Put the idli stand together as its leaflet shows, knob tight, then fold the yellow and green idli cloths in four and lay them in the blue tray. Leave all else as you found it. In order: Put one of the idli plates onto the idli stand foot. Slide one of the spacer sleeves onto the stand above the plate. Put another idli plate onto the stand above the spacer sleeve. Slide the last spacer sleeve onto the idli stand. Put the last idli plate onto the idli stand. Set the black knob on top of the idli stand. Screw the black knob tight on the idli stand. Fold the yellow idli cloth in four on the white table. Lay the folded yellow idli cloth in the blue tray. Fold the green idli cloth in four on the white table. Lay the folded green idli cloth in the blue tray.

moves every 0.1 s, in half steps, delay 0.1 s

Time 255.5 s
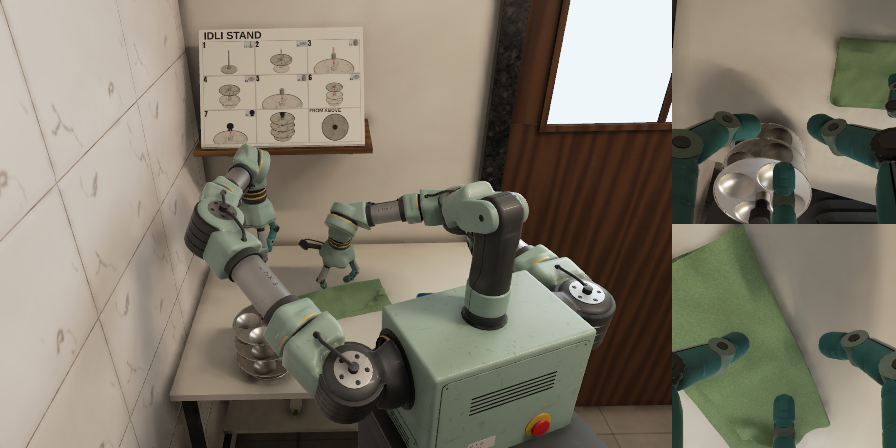C531 R496722552486594531560483578058t500463647i532519647m468519647e571651517 L452686528500600500562500578040t500528646i524486647m476486646e446626457

L504498499
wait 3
R512508496500506500500t500499500i501500500m499500500
R520520493500514500500
R530542490500522500500
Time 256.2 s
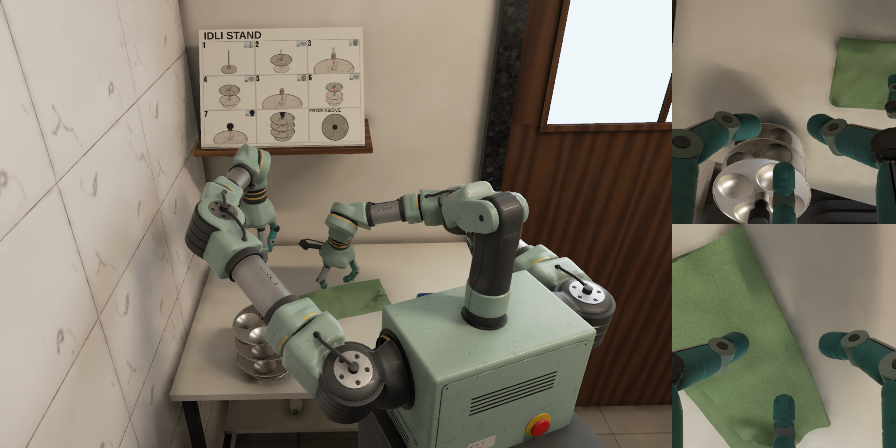C531 R496722552486594531560483578059t500463647i532519647m468519647e571651517 L452686529500600500562500578040t500528646i524486647m476486646e446626457

R533556490500524500500
R528560491500518500500
R518552494
R508532497501504502500
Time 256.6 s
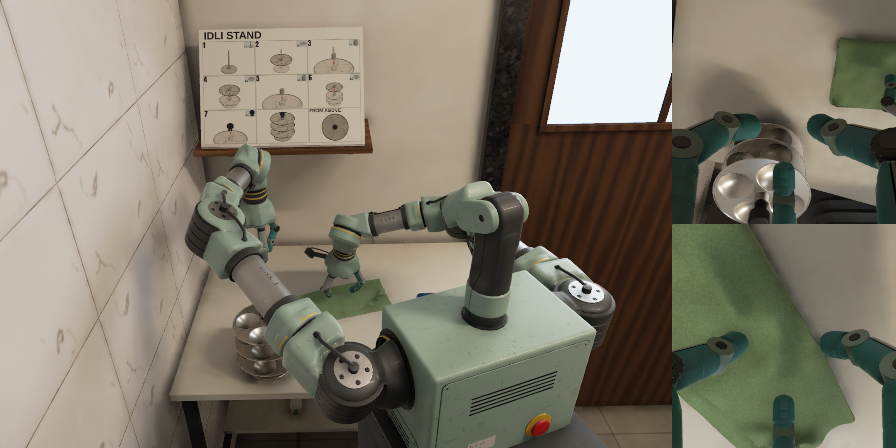C531 R501732551491594533570483570060t500462647i533519647m467519647e573657518 L452686529500600500562500578040t500528646i524486647m476486646e446626457

hold
hold
hold
R503498498
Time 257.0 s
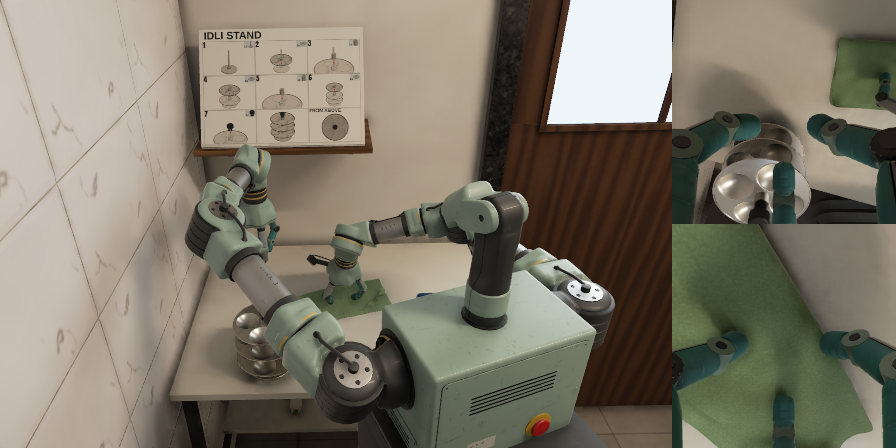C531 R501735551490594533570483569060t500462647i533519647m467519647e573658518 L452686529500600500562500578040t500528646i524486647m476486646e446626457

R503502498
R503508498
R503510498
R503512498
Rt500499500m499500500
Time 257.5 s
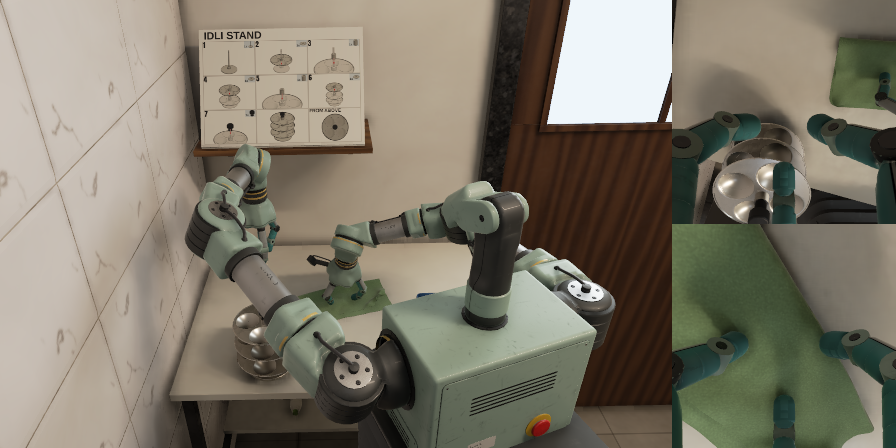C531 R501735551490594533570483569059t500462647i533519647m467519647e573658518 L452686528500600500562500578040t500528646i524486647m476486646e446626457

R504514499t500504500i496498500m503497500
R504514499
R506514498i496498500m503497500
R506516498t500504500i496498500m503497500
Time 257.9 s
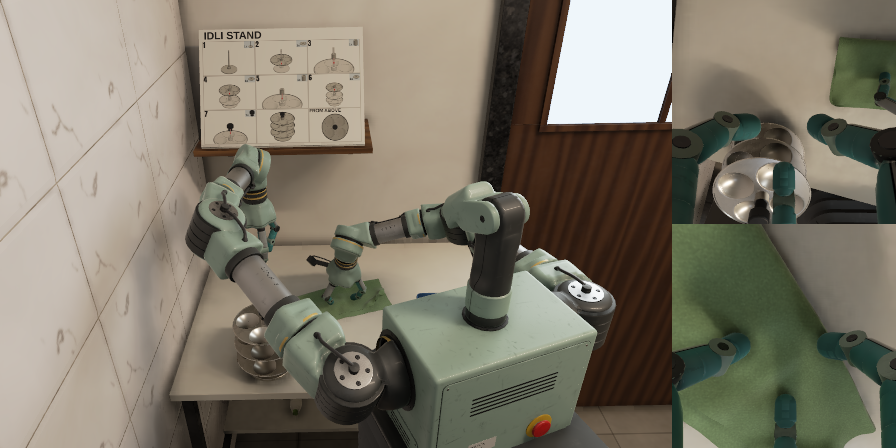C531 R501735550490594533570483569055t500464646i530517647m470519646e573659518 L452686528500600500562500578040t500528646i524486647m476486646e447627458

R508516497i496498500m503497500
Rt500504501i496498500
R510514497i496497500m502497501
R510514497t500504501i496497500m502497501
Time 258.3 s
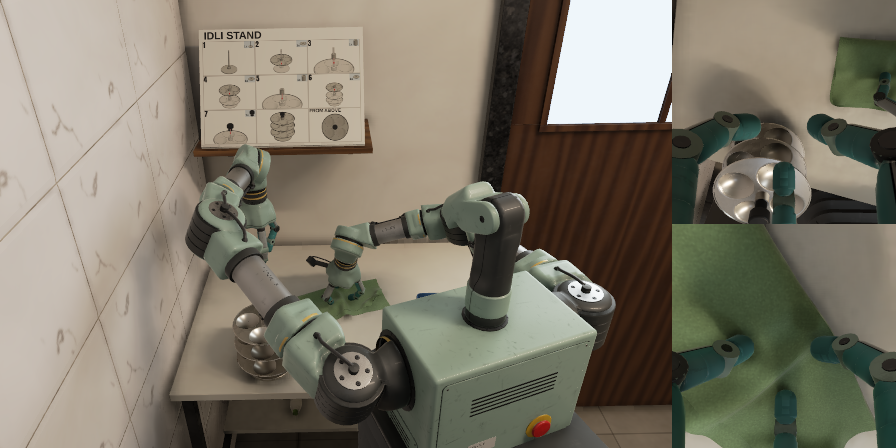C531 R500736550489594533570484569046t500467646i526515647m474517646e573659518 L452686528500600500562500578040t500528646i524486647m476486646e447627458

R512516496t500504500i496497500m503497500 L504498499
Rt500505500i496498500m503497500
R510516497t500504500i495498500m503497500
R510516497t500503501i495498500m503497501
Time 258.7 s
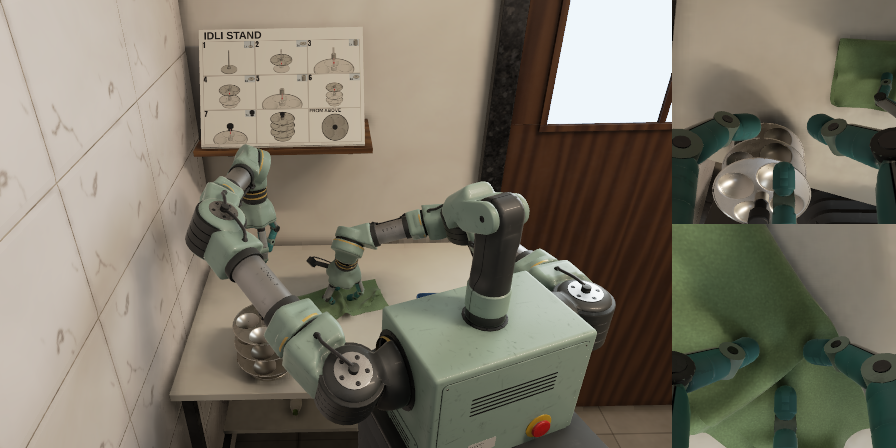C531 R501736549489594533570484569037t500472646i521512647m478514646e574659518 L452686528500600500562500578040t500528646i524486647m476486646e447627458

R510516497t500503501i495498500m503497501
R510516497t500503501i496497500m503497501
R512516496t500504501i496497500m503496500
Rt500503501i495497500m504496500
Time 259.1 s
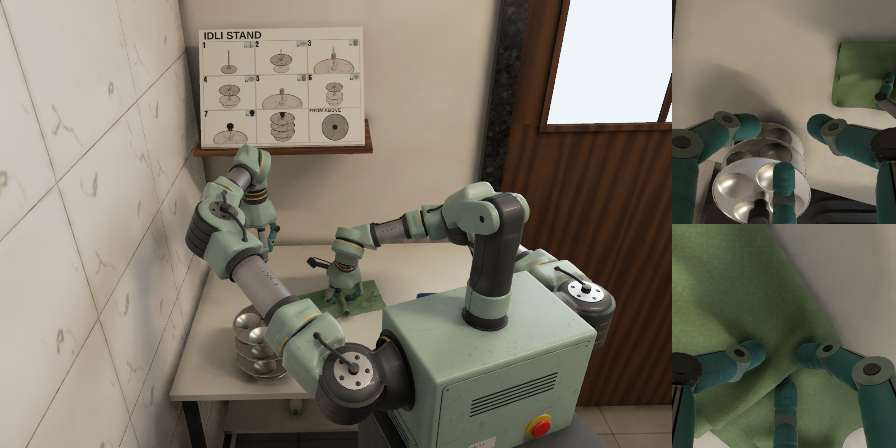C531 R501736549489594533570484569026t500476646i516510647m482512647e574659518 L452686528500600500562500578040t500528646i524486647m476486646e447627458

R512516496t500503501i495497500m504496500
R510516497t500503501i495497500m503497500
R510518497t500503501i495497500m504497500
R509518496t500503501i494497499m504497500
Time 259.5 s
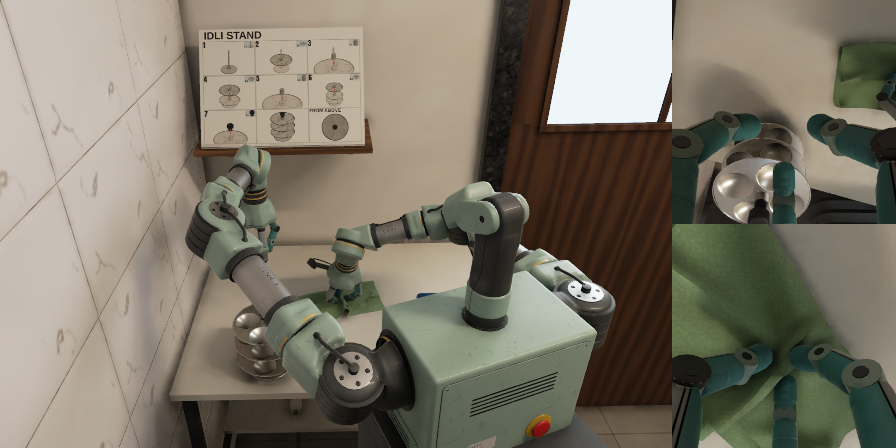C531 R501736548489594533570484569015t500482646i512506648m487509646e574659518 L452686528500600500562500578040t500528646i524486647m476486646e447627458

R509516496t500503501i492496498m504497500
R509516496t500503501i492496498m504497500
R512516496t500503501i493497499m503497500
Rt500503501i497499498m504496500
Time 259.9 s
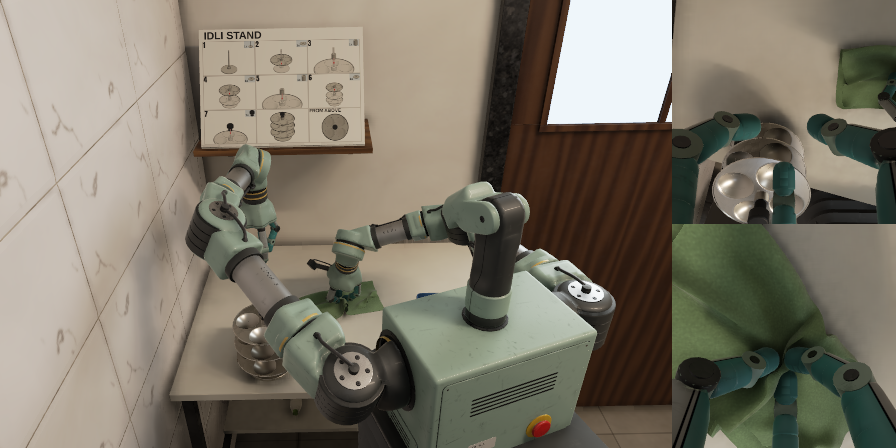C531 R501736548489594533570484569006t500487646i509504648m491507647e574659518 L452686528500600500562500578040t500528646i524486647m476486646e447627458

Rt500504501m500499500
Rt500501500i494498497m501498499
Rt500505497i485492493m509493495
Rt500511493i478488486m517487488
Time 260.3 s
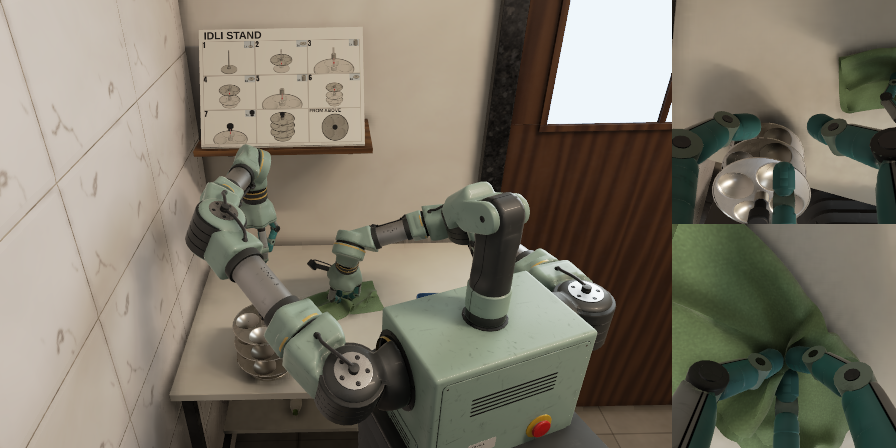C531 R501736547489594534570483569004t500491647i509505648m492507647e574659518 L452686528500600500562500578040t500528646i524486647m476486646e447627458

Rt500516491i472485481m522485484
R508516497
R508516497498502497500
hold
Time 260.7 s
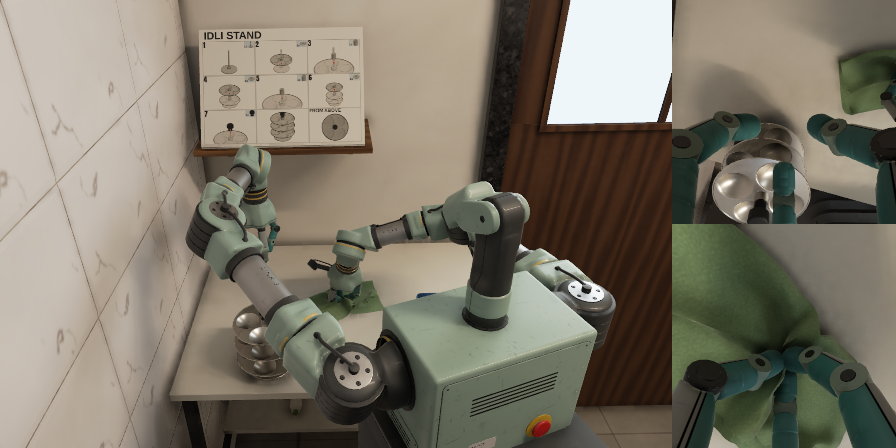C531 R501736548489593534570483569002t500491645i508502648m492506647e574659518 L452686528500600500562500578040t500528646i524486647m476486646e447627458

hold
hold
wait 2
R508500497495500496500
R508484497492500496500i474487481
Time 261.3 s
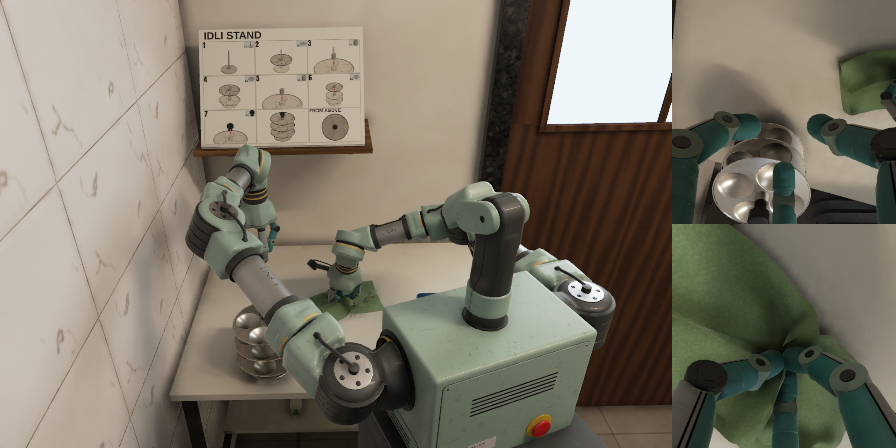C531 R501736548490593534571483569002t500491645i508502648m492506647e574659518 L452686528500600500562500578040t500528646i524486647m476486646e447627458

R506464498489500496500
R504448499490500497500
R502442499493500498500t500510495i480490488m515490490
R503450498493500498500t500505498i485493492m510493494
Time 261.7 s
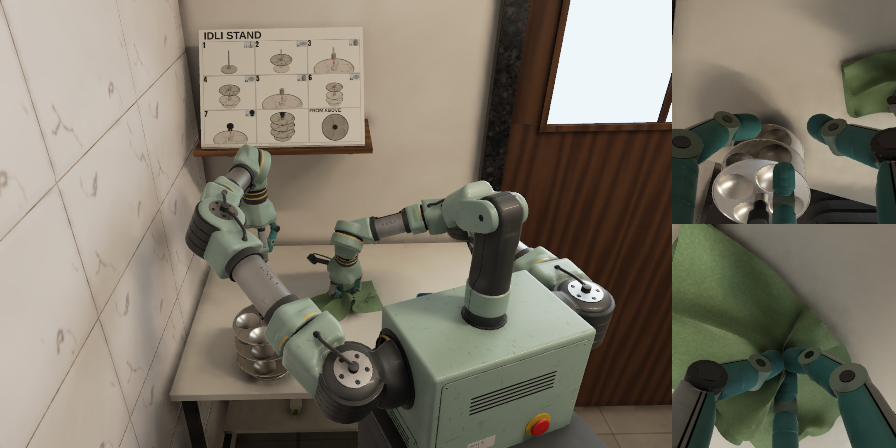C531 R502731548492595529570485570001t500491645i507503648m493506647e574656518 L452686529500600500562500578040t500528646i524486647m476486646e447627458

R502466499
R502482499t500506497
hold
hold
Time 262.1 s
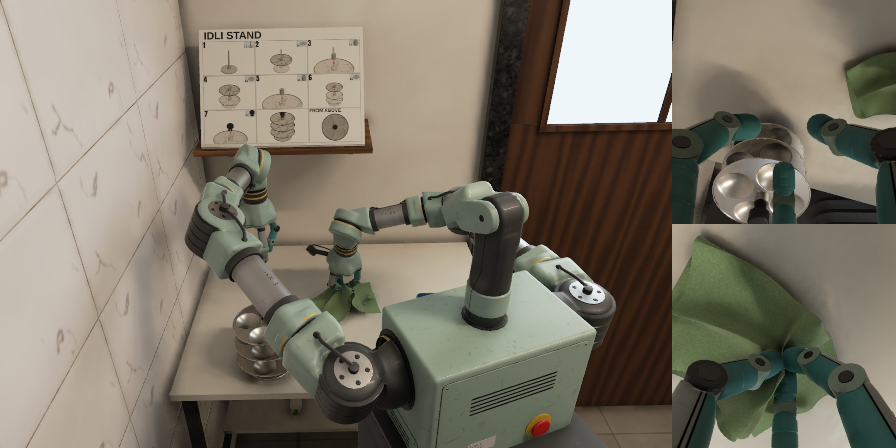C531 R502726548493596527570486570001t500491646i507503648m492505647e573652517 L452686529500600500562500578040t500528646i524486647m476486646e446626457

hold
hold
R503472498497500500500
R503446498493500498500
R503418498488500497500
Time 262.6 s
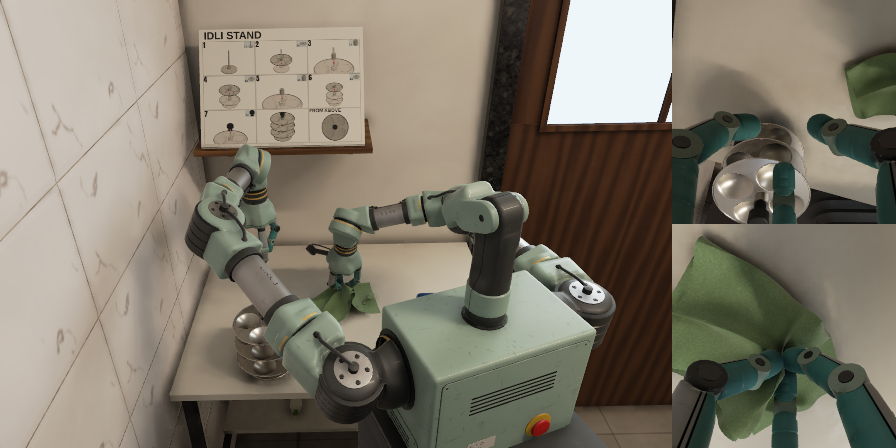C531 R502725548493596526570486570001t500491646i507503648m492505647e573651517 L452686529500600500562500578040t500528646i524486647m476486646e446626457

R509408496485502497500
R534410479483506498500
R562422460483512498500
R592444440483516498500m511493493
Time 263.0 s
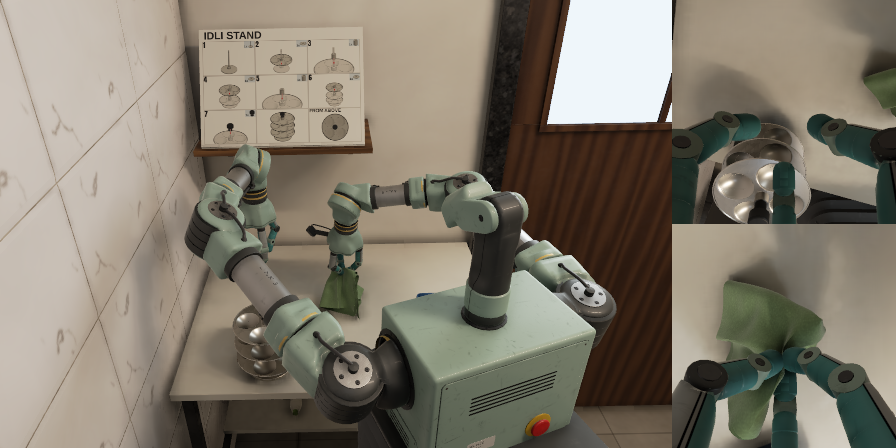C531 R504711546495598518571491570001t500491646i507502648m492505647e574643517 L452686529500600500562500578040t500528646i524486647m476486646e446626457

R608464430483520498500t500507496i484493490m512492492
R616478424483520498500t500509496i482491489m514491491
R616484424485522497500t500511494i480490487m516490489
R616486424485522497500t500512493i478489485m518489487
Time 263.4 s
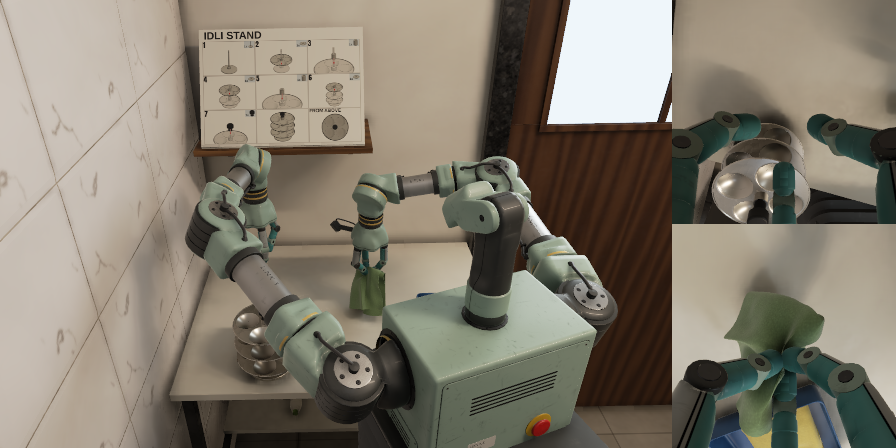C531 R524704533498600509579496561001t500491646i507502648m493505647e595635520 L452686529500600500562500578040t500528646i524486647m476486646e446626457

R611486425485522497500t500514492i476488483m520488486
R597488436486518498500t500516491i474487481m522487484
R575490450489514499500
R545492470
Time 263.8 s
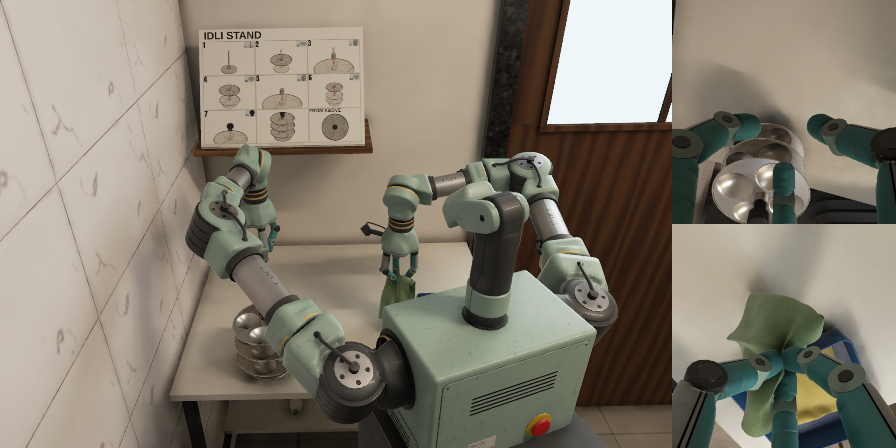C531 R539703523499600502585499553001t500491646i507502648m493505647e607634521 L452686529500600500562500578040t500528646i524486647m476486646e446627458

R522496483t500511494i480491487m516490489
Rt500506497i485494492m510493494
R502498496
hold
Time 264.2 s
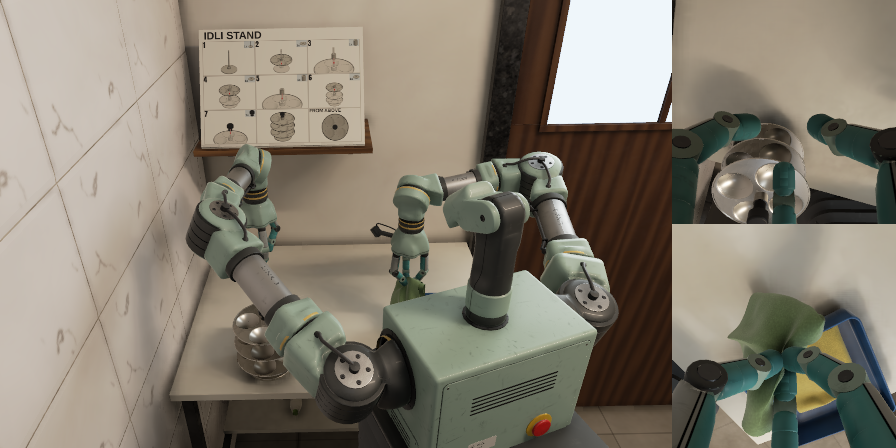C531 R543702520500600500586500551001t500491646i508502648m493505647e613634520 L452686529500600500562500578040t500528646i524486647m476486646e446627458

hold
Rm511493493
hold
hold
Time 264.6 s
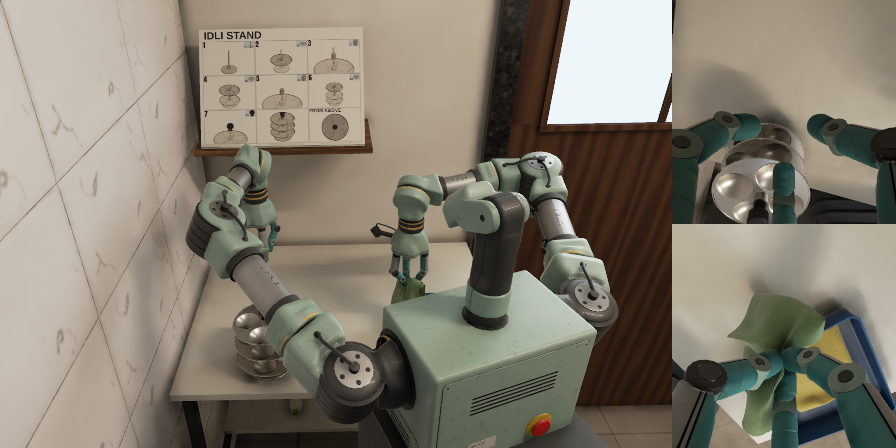C531 R543702520500600500586500551001t500491646i508502648m493505647e613633520 L452686529500600500562500578040t500528646i524486647m476486646e446627458

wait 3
R524504499
R550512500
R580520499
R597524499
